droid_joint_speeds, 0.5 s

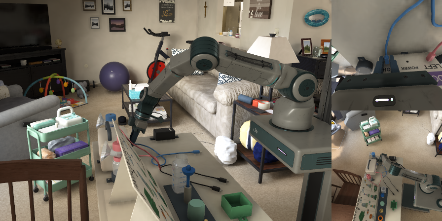R joints -2 68 -44 86 86 44 -86, 669 -238 46, 38 3 -93, -8 100 0, 17. Torso joints 578. Base. Camera 754 1006 599, -18 -93 -31, -98 19 1

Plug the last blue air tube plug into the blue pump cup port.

[-0.02, -0.05, -0.02, 0.06, -0.02, 0.01, -0.01, 0.71, 0.000, -0.001, 0.000, -0.002]
